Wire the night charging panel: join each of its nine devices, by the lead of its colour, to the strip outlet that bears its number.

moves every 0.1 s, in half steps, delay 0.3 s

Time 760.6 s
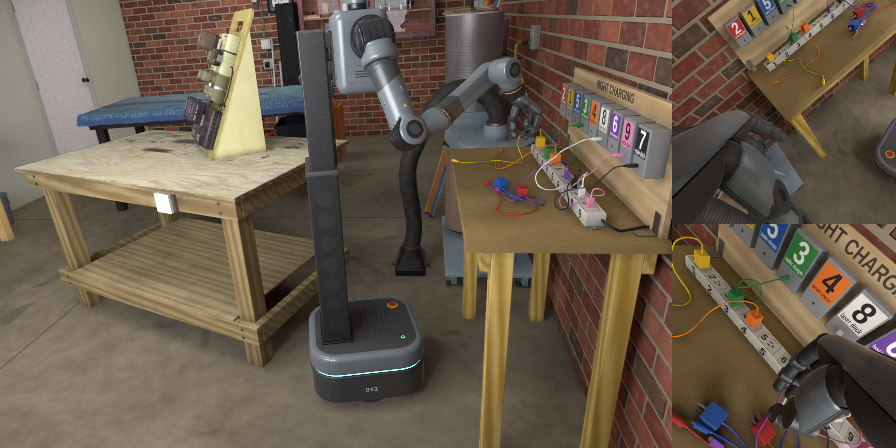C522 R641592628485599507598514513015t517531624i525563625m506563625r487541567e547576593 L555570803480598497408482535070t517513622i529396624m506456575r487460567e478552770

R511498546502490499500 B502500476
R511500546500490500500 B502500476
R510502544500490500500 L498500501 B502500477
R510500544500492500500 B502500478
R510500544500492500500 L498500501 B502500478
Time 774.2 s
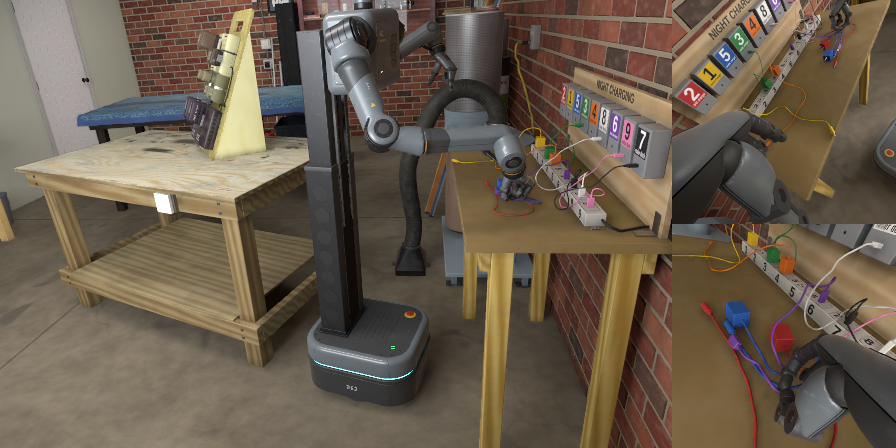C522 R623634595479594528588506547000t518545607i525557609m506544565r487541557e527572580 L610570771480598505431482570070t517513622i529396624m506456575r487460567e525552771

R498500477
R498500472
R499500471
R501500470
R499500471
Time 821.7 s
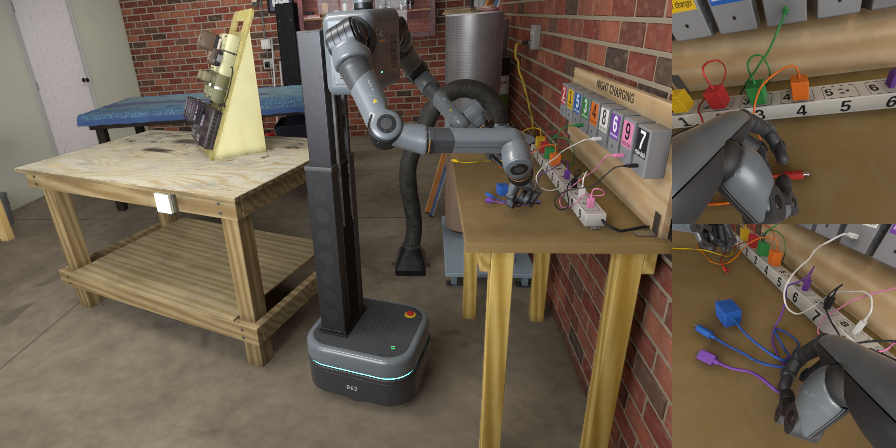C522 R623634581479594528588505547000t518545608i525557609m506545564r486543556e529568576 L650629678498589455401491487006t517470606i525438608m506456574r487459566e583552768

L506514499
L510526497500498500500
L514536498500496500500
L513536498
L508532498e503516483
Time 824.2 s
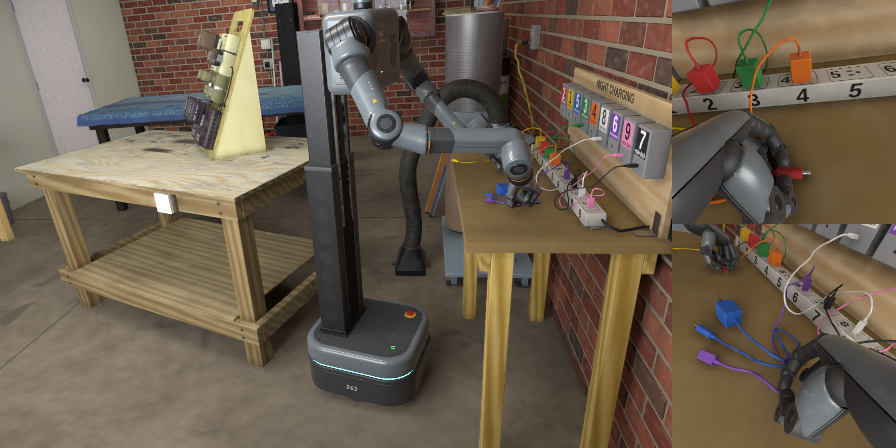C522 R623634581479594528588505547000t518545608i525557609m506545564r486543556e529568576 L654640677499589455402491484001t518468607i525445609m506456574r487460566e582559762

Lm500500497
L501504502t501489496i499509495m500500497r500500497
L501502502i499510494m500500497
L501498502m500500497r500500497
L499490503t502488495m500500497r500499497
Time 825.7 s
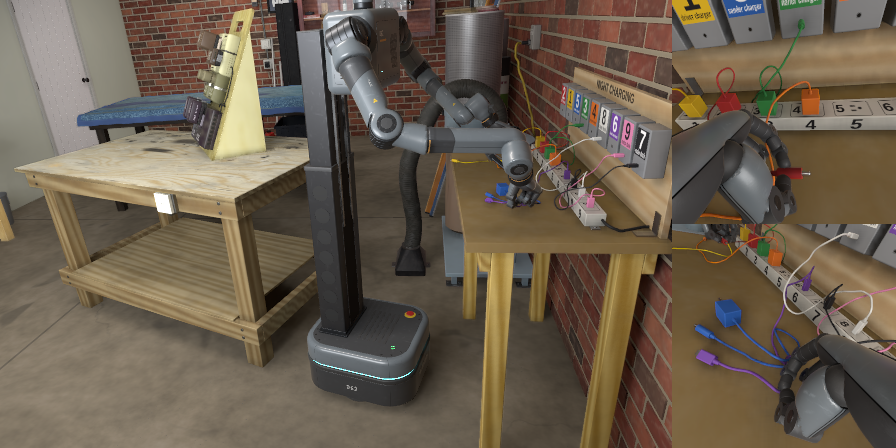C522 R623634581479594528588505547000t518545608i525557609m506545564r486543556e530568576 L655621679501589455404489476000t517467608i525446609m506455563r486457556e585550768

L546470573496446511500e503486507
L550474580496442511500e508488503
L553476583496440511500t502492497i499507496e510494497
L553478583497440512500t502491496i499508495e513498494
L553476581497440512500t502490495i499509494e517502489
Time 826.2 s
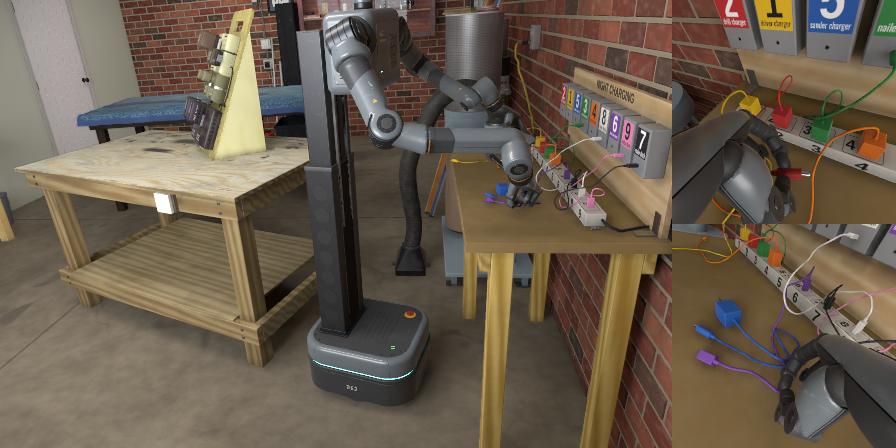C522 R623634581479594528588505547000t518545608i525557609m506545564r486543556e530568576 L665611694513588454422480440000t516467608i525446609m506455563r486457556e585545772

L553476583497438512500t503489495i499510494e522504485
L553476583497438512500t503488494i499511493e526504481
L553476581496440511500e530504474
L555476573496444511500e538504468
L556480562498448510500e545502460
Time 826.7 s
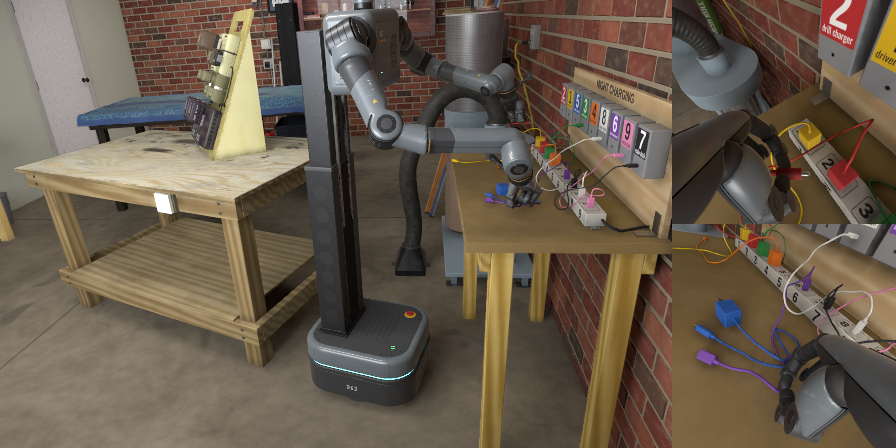C522 R623634581479594528588505547000t518545608i525557609m506545564r486543556e529568576 L681604720527589463475469408000t516466608i525446609m506455563r486457556e590545769

L556484546498456510500
L557488530499466507500
L553492517500476504500
L544496503501484502500
L534498497500490500500
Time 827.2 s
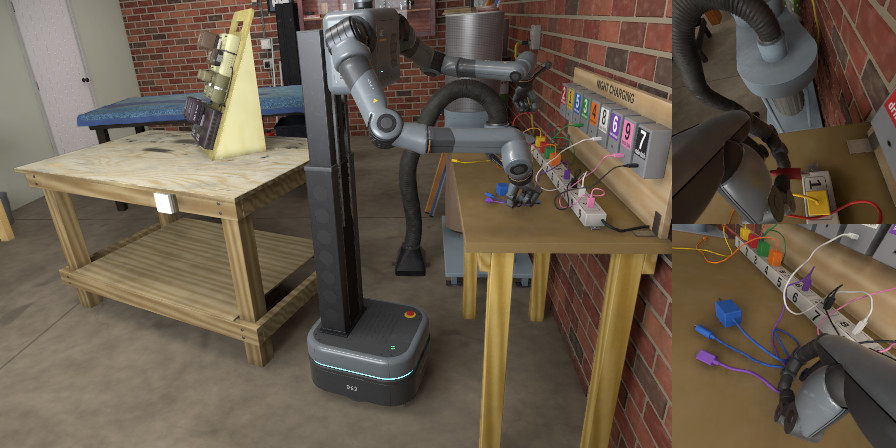C522 R623634581479594528588505547000t518545608i525557609m506545564r486543556e529568576 L695600735533591473518466408000t516466607i525446609m506455563r486457556e599545761

L522498496500494500500
L512498497t503492496i499508495
Lt503495498i500505497
hold
hold
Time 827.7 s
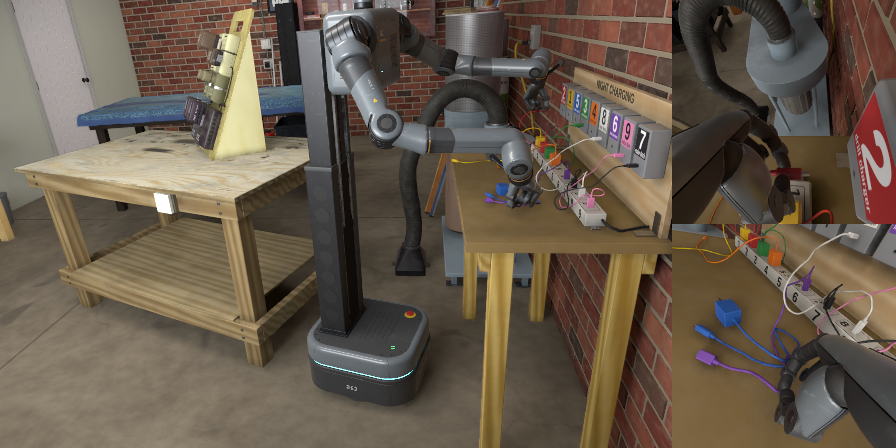C522 R623634581479594528588505547000t518545608i525557609m506545564r486543556e529568576 L705599735534591477529466410000t516466607i525446609m506455563r486457556e609544749

hold
L510500502500502500500
L521502501500504500500
L530504499499508498500
L537504498501508497500
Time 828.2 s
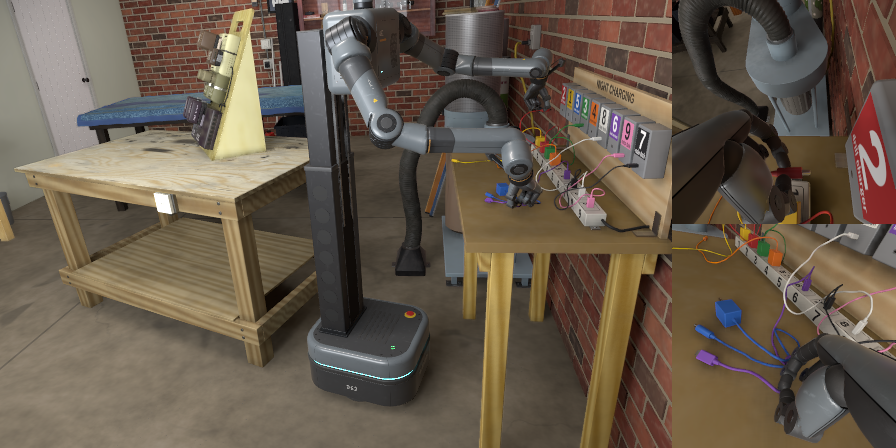C522 R623634581479594528588505547000t518545608i525557609m506545564r486543556e530568576 L706599736534591477528466410000t517467608i525446609m506455563r486457556e610544749

L532502498502506499500t501493497i499506497
L525500497t501492496i499507496
L518500496t501493497i499506497
L513498498t502494497
L508500498
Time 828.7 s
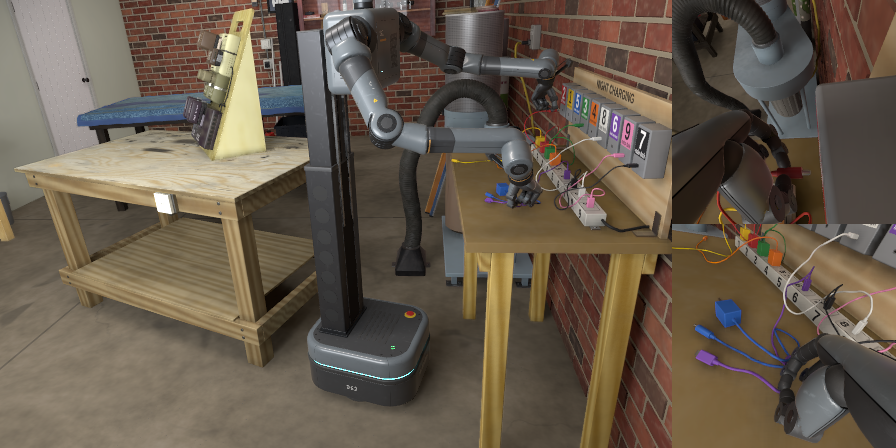C522 R623634581479594528588505547000t518545608i525557609m506545564r486543556e530568576 L714600735533591475523467409000t517467608i525446609m506455563r486457556e614542742

L506498499499500498500
hold
L504500498t502492497i499507496
Lt502491496i499508495
Lt502490496i499510495
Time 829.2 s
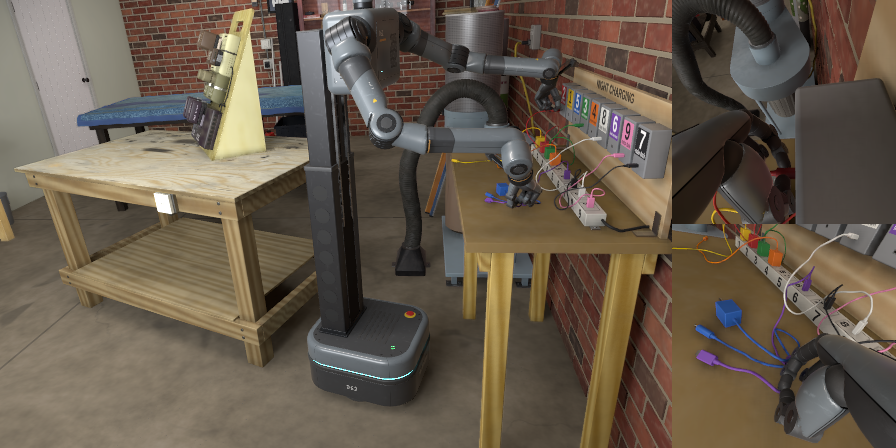C522 R623634581479594528588505547000t518545608i525557609m506545564r486543556e530568576 L716600735533591475523466409000t516467607i525446609m506455563r486457556e617541738

L504500498t503487494i499512492
L505498496t505482490i499517488m500500501
L506498495t505481490
L508496494i498518487
L508496494
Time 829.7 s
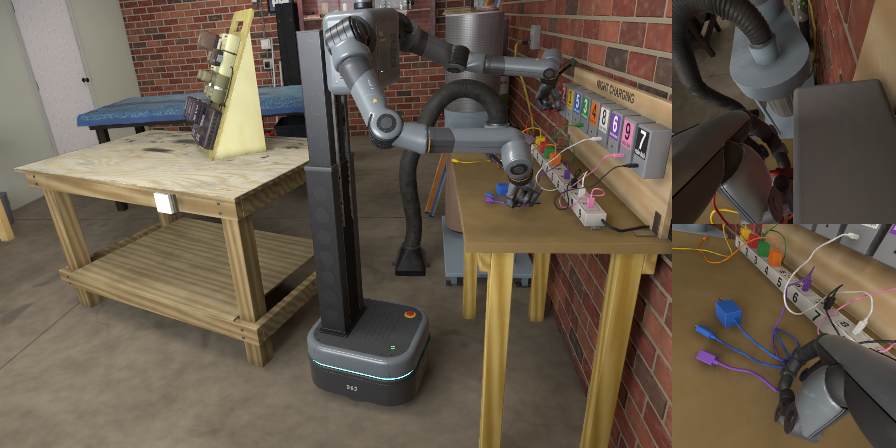C522 R623634581479594528588505547000t518545608i525557609m506545564r486543556e530568576 L717600735533591475523466409000t515466607i525446609m506455563r486457556e617541738

Lt506482490m500500499
hold
hold
hold
hold
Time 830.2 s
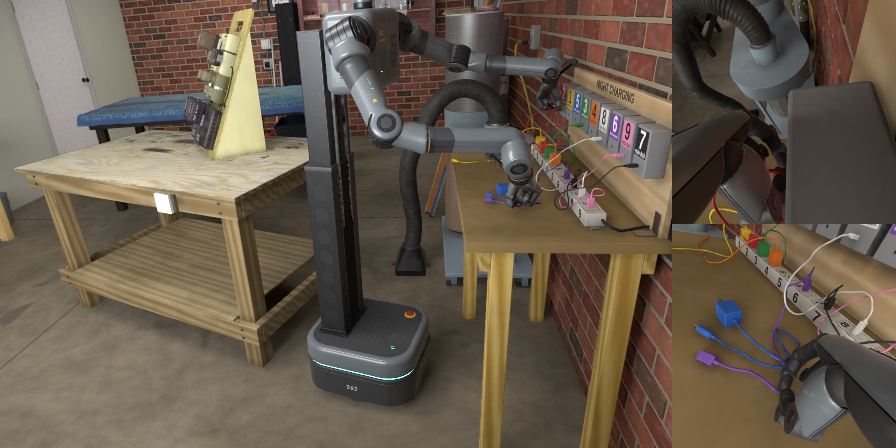C522 R623634582479594528588505547000t518545608i525557609m506545564r486543556e530568576 L718599734533591475524466409000t514464607i525446609m506455564r486457556e618540736

L507498492
L508496489t507479488i499521485
R501502497 L510496489i498521484
R501502497 L512496488
Lt507479487i498522483
L510496489
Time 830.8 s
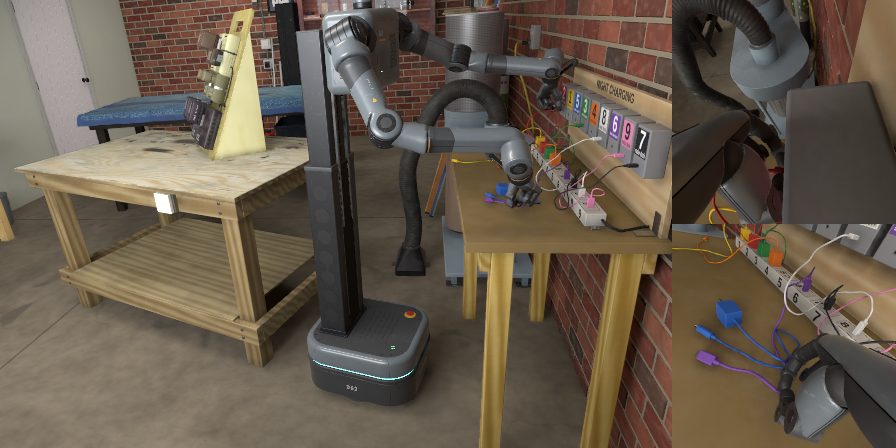C522 R623634582479594528588505547000t518545608i525557609m506545564r486543556e530568576 L718599734533591475524466409000t513463607i525446609m506455563r486457556e618540735

hold
R501502497
L507496488
L511496486
L515494484
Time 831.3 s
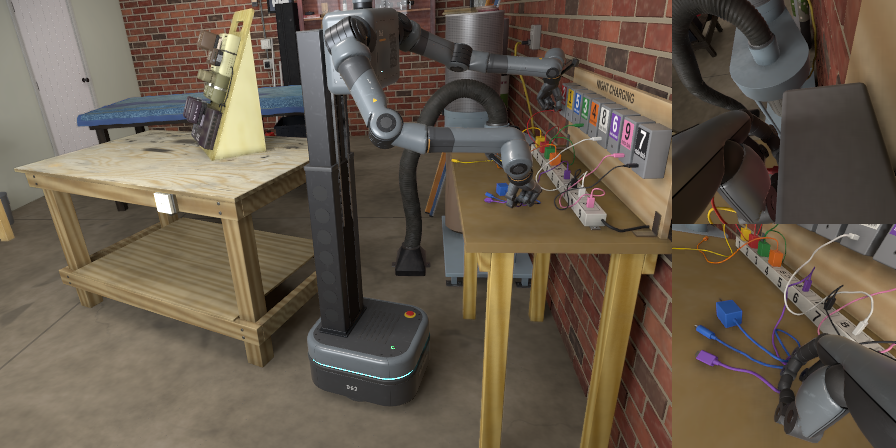C522 R623634582479594528588505547000t518545608i525557609m506545564r486543556e530568576 L718599734533591475524467409000t512462606i525446610m506455563r486457556e619540734

hold
hold
hold
L508496485500502496500
L507498488498500492500
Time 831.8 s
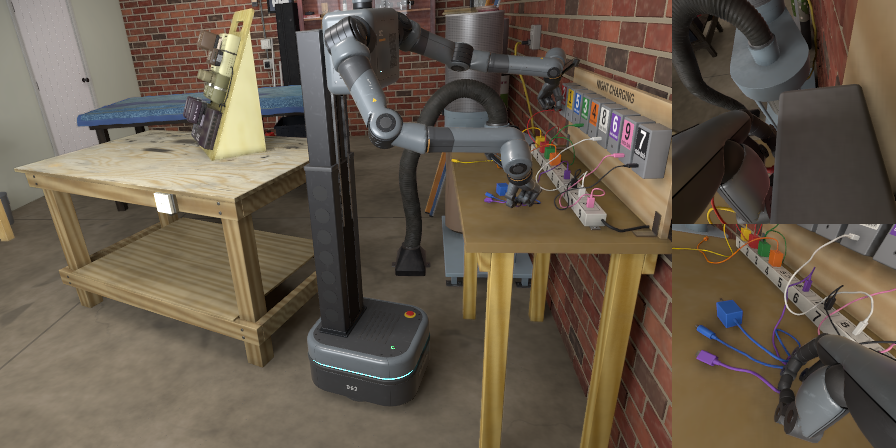C522 R623634582480594528588505547000t518545608i525557609m506545564r486543556e530568576 L719599734533591475524467409000t511461606i525446610m506455563r486457556e619539733

L503500492498498486500
L500500496498498481500
L498500496498498486500
R502500499 L496500500497498490500
L497498499499500494500
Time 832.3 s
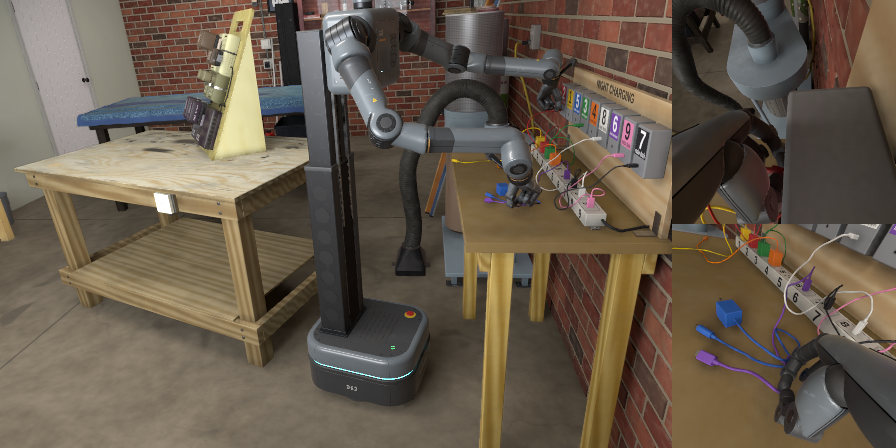C522 R623634581479594528588505547000t518545608i525557609m506545564r486543556e529568576 L719599734540588475523464410000t511461606i525446610m506455563r486457556e617541737

hold
R498500501 L499496498
hold
R500500500
L498496496t510481488i498522483
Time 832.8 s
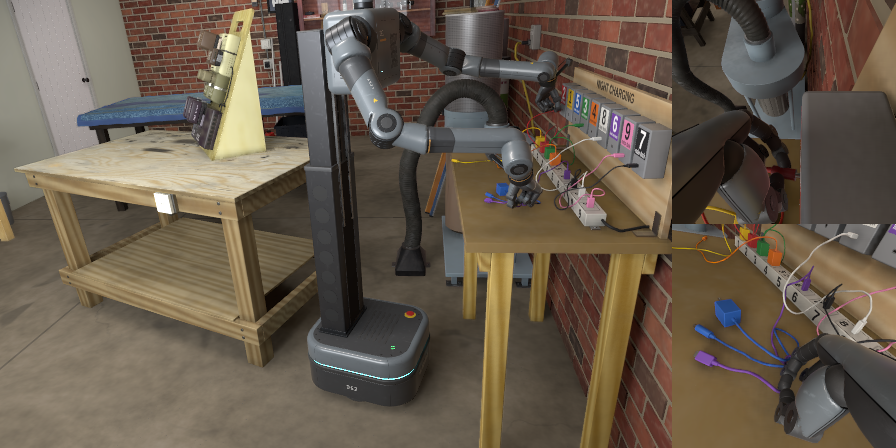C522 R623634581479594528588505547000t518545608i525557609m506545564r486543556e529568576 L719600735546585475522462410000t511461606i525446610m506455563r486457556e614544742

R499500498 Lt509487493i499515489m500501503r500501502
L498498496t506501500i500500496m500502507r500502506
Lt506511502i501489499m500500507r500501507
Lt505512502i501487499m500501508r500500507
Lt505512502i501488500m500500506r500500506
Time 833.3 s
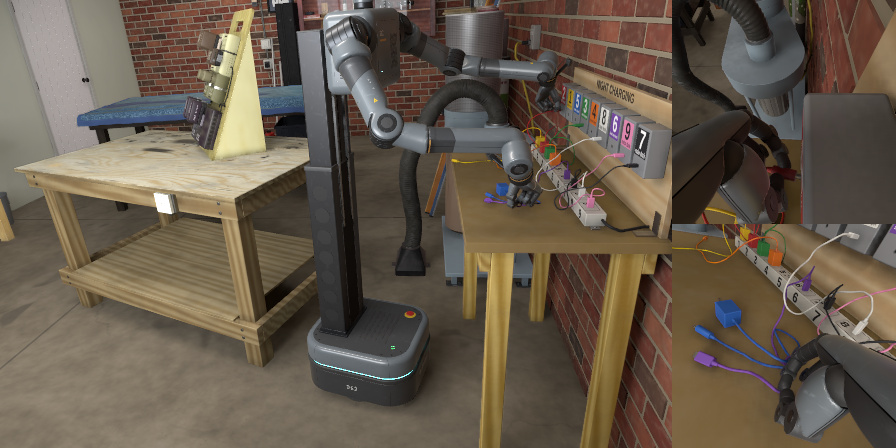C522 R623634582479594528588505547000t518545608i525557609m506545564r486543556e530568576 L719600735546585475522462410000t511462606i525446610m506456566r487459558e613544742

L501500502t502505500i500495501m500500504r500501505
Lt501501499i500500501r500501504
hold
Li500501500
hold
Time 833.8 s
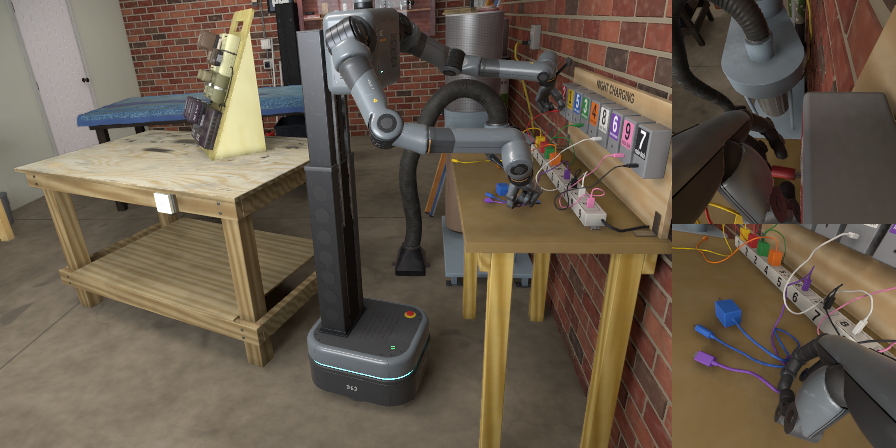C522 R623634581479594528588505547000t518545608i525557609m506545564r486543556e530568576 L719599734546585475522462410014t518475608i526432609m506457575r487460567e613544742

L495496503r500500499
L488492503e494496520
L481486507r500500498
L476480510
L471476509
L471476509
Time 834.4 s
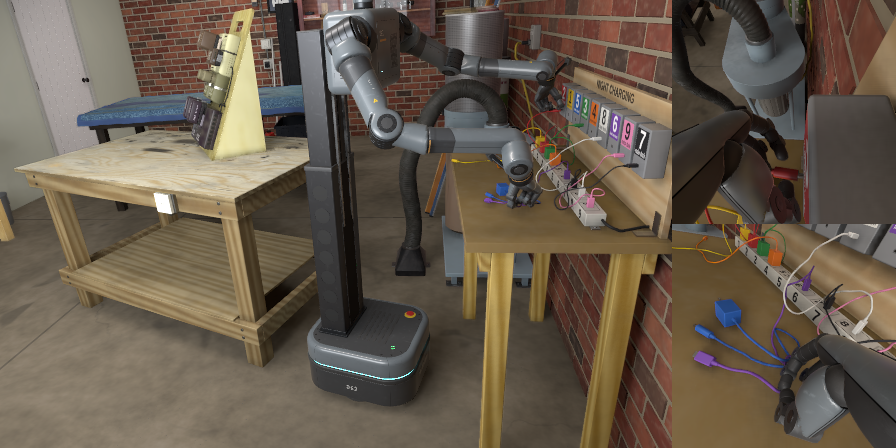C522 R623634581479594528588505547000t518545608i525557609m506545564r486543556e530568576 L718599735546585475522462410012t517474607i526434609m506456575r487460568e613543744

L479482508
L488490503
R499500498 L496494500
hold
L499500498
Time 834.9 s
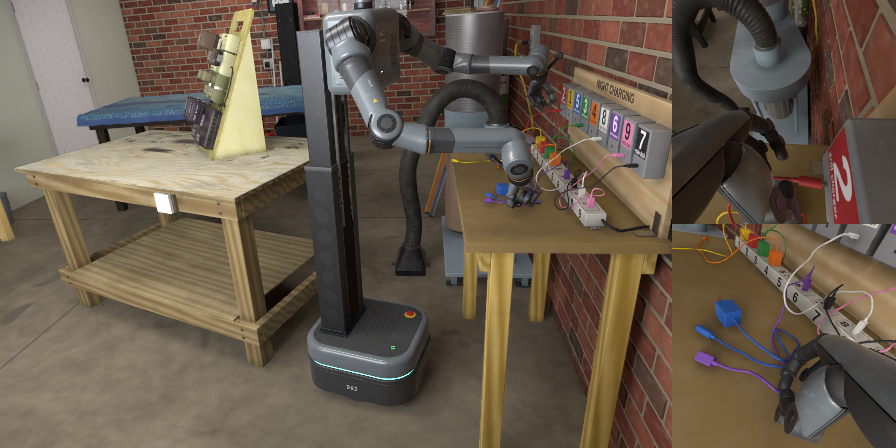C522 R623634581479594528588505547000t518545608i525557609m506545564r486543556e530568576 L711593737546585475522462410012t517474607i526434609m506456575r487460567e608543753

hold
hold
R501500502 L500504500501500502500
L504510498500498504500
L507516497502498508500
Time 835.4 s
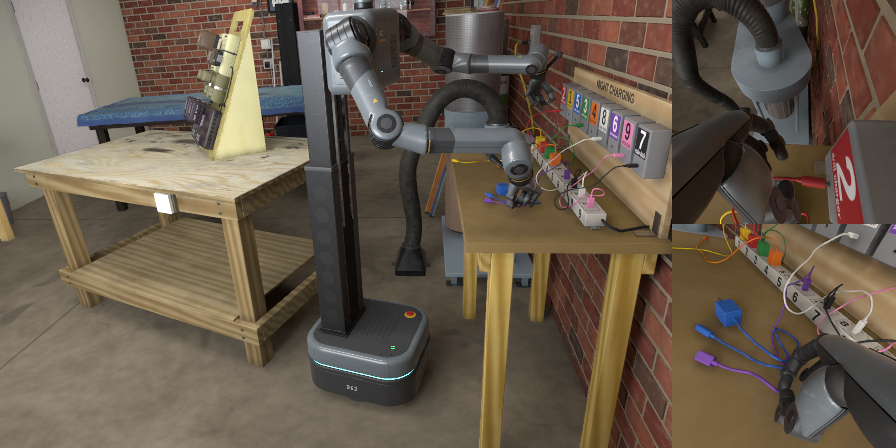C522 R623634581479594528588505547000t518545608i525557609m506545564r486543556e529568576 L710592737546585475522462410012t517474607i526434609m506456575r487460567e607543754

L510522493503498512500
L511524490502498514500
L511524490502498514500
L508518494503500510500
L504510498501500506500
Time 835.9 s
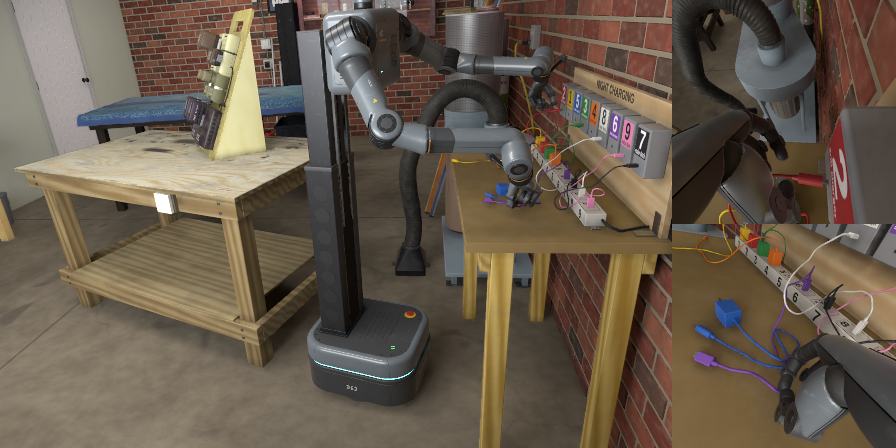C522 R623634581479594528588505547000t518545608i525557609m506545564r486543556e530568576 L712597736540589477526465410012t517474607i526434609m506456575r487460567e610543749

L500504500
hold
hold
Lt500499500i500501500
Lt500495500i500505500
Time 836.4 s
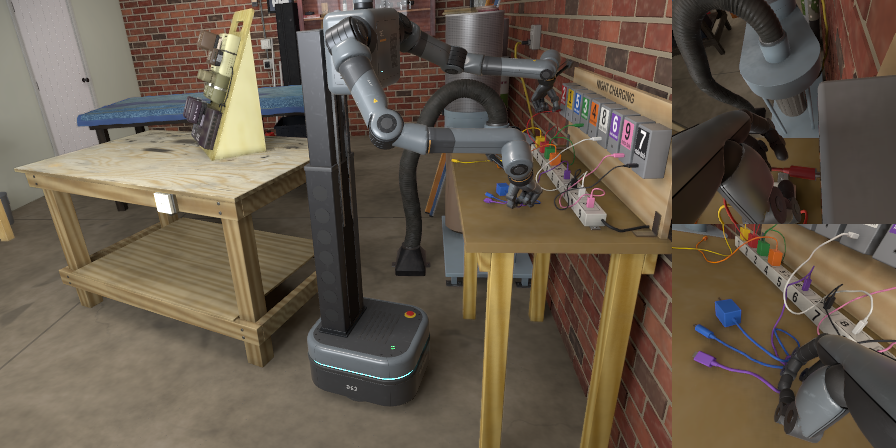C522 R623634581479594528588505547000t518545608i525557609m506545564r486543556e530568576 L713600735533592478528468410012t517474607i526434609m506456575r487460567e615542741

hold
Li500505500
Li500505500
Lt500499500i500505500
Lt500499500i500505499
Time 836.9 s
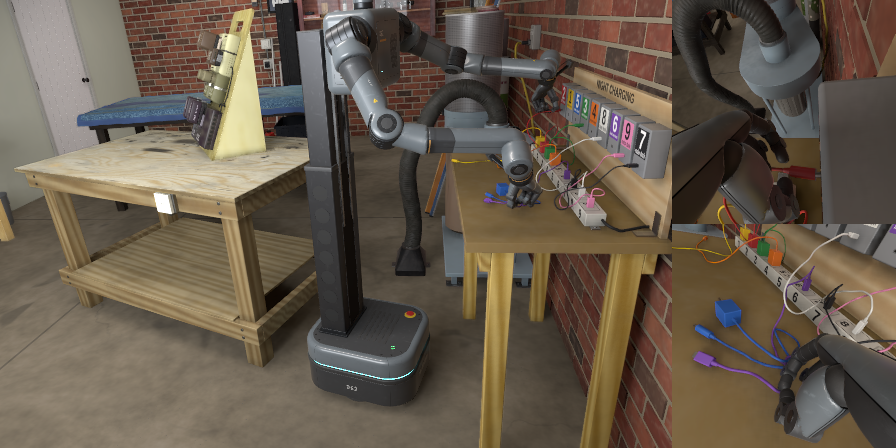C522 R623634581479594528588505547000t518545608i525557609m506545564r486543556e530568576 L713600735534591478528468410006t518470607i525438609m506456575r487460567e615542741

Lt500497500i500505499
Lt500496500i500505500
Lt500496500i500505500
Lt500496500
Lt500496500i500499500
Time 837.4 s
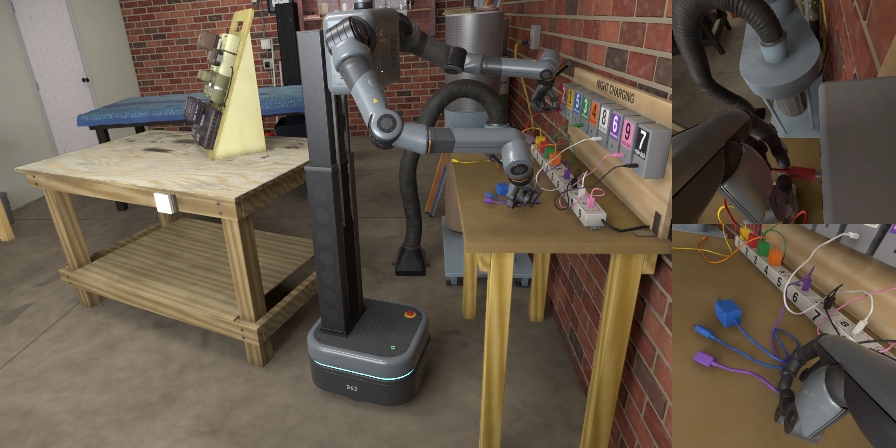C522 R623634581479594528588505547000t518545608i525557609m506545564r486543556e530568576 L713600735534591478528468410000t518467607i525445609m506456575r487460567e615542741

Lt500499499i500502499
Lt501496498i500506497m500500498r500500498
Lm500500497r500500497
hold
Lm500500497r500500497
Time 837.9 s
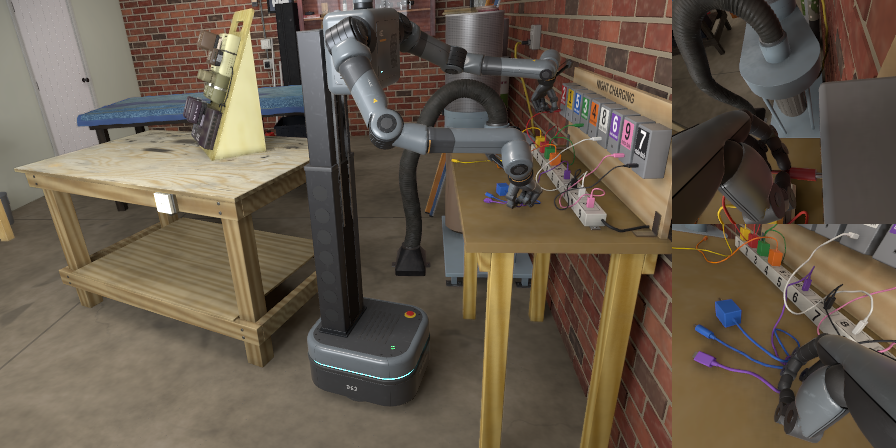C522 R623634581479594528588505547000t518545608i525557609m506545564r486543556e530568576 L713600735534591478528468410000t517464608i524447609m506456575r487460567e615542741

Lm500500497r500499498
Lr500499498
hold
hold
hold
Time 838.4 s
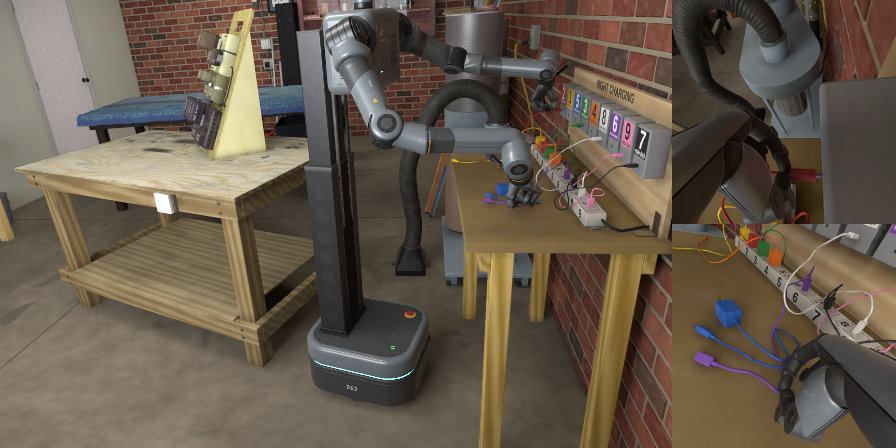C522 R623634581479594528588505547000t518545608i525557609m506545564r486543556e530568576 L713600735534591478528468410000t517464608i524449609m506456569r487459562e615542741

hold
L501500497
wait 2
L502500499
Lt501495498i500506497
R499500498 L502498495t501494497
L505496493i499507496
L509494491t501493497
L513494489t501492497i499508495
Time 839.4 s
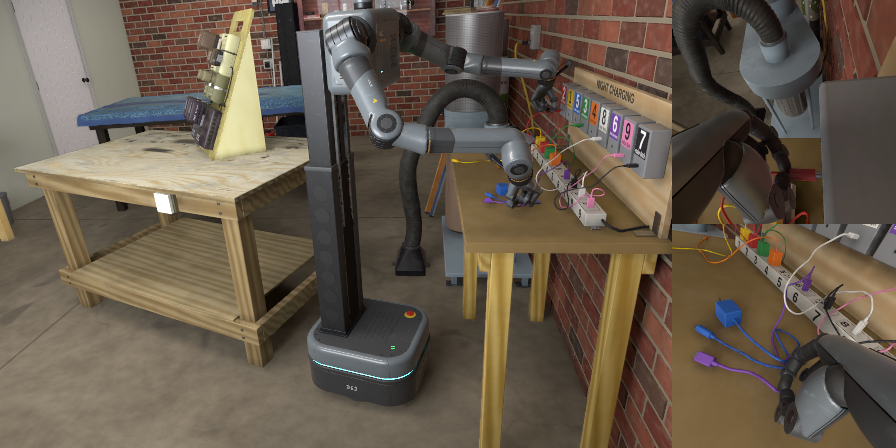C522 R623634581479594528588505547000t518545608i525557609m506545564r486543556e530568576 L713600735534591478529468410000t517464608i524449609m506456569r487459562e615542741

L516496488i499509494
L520498486t502492496m500500499r500500499
R501502497 L521500488t503492496i499512492
L521498488
L523498487t504492496i499513491m500500499
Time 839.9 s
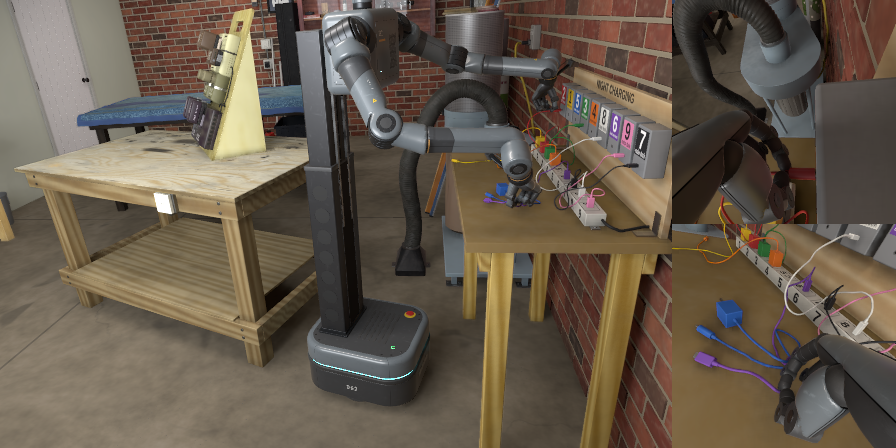C522 R623634582480594528588505547000t518545608i525557609m506545564r486543556e530568576 L714600734533592478529468410000t515461607i524447610m506456569r487459562e617541738

L518502487
Lt504491496i499514491r500499499
hold
Lt505490496i499516490m500500499
hold
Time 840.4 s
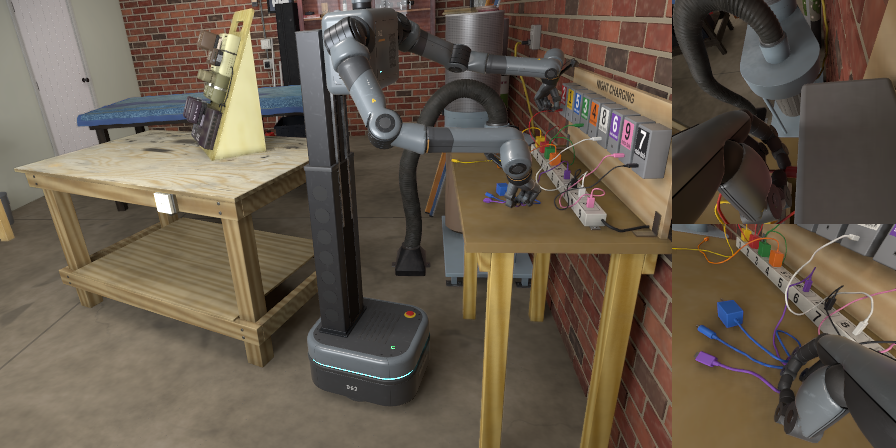C522 R622634582480594528588505547000t518545608i525557609m506545564r486543556e529568576 L715600734533592478530468410000t515460606i524447610m506456568r487459561e618540735

Lt505489495i499517489r500500499
L520500486
L522500485t505488493i499518487m500499499
L523500484
L523502484
L523502484t505487493i498520486m500500499r500499499
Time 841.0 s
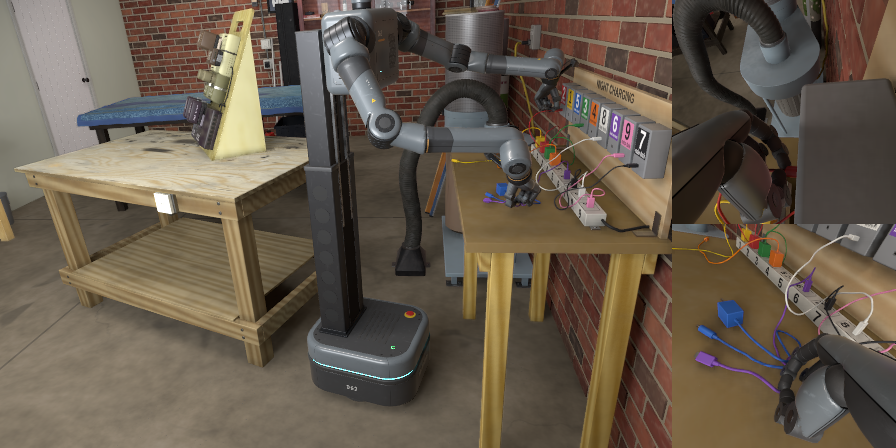C522 R622634582480594528588505547000t518545608i525557609m506545564r486543556e529568576 L716599734533592479530468410000t515459606i524447610m506456567r487458559e618540734

hold
hold
L523502484t506486492i498521484m500500499r500500499
hold
L525502483
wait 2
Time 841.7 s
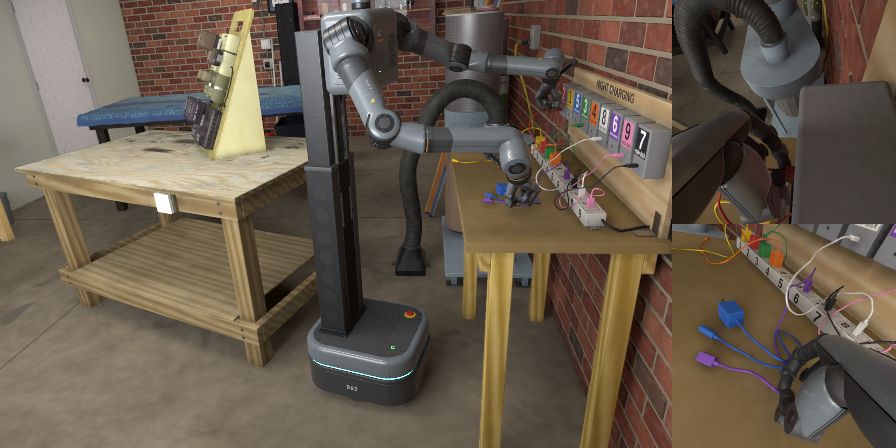C522 R622633582480594528588505547000t518545608i525557609m506545564r486543556e529568576 L716599734534592479530468410000t514459605i524446610m506455565r486457558e619540733

L520502486
L514502489
L506502490t506485492m500500499r500500499
L499502494
L496502495
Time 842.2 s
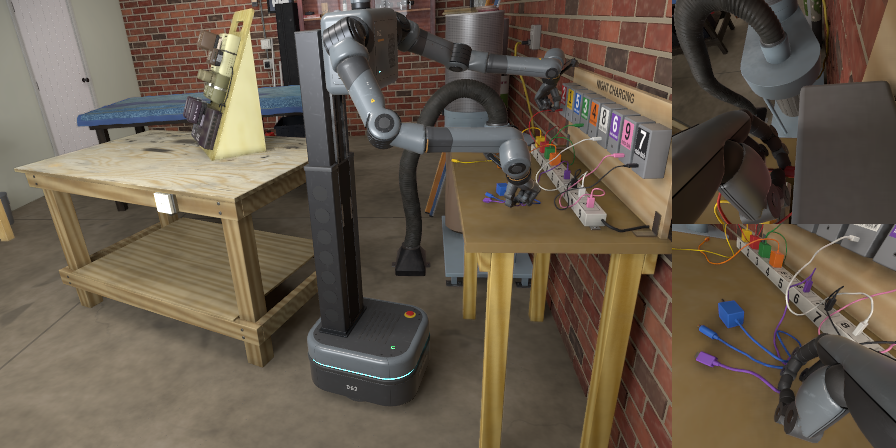C522 R622633582480594528588505547000t518545608i525557609m506545564r486543556e529568576 L716599734534592479530468410000t514459605i524446610m506455565r486457558e618540734

L492500497
R502500499 L491500500
hold
hold
R498498501 L493498499
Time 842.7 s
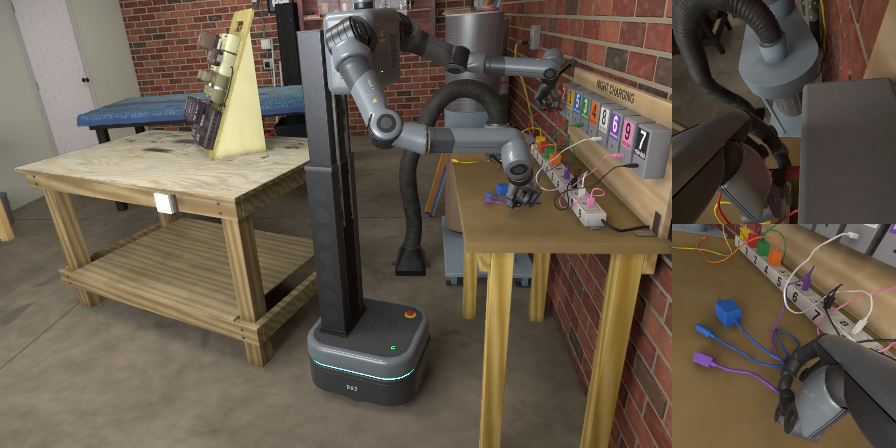C522 R623634581479594528588506547000t518545608i525557609m506545564r486543556e529568576 L715599734534591478529468410000t515459606i524447610m506455564r486457557e617541738

hold
R498500501
Li498521483
L493498499t505487493i499517486m500500501r500500501
Lt503498498i500505493m500501505r500501505
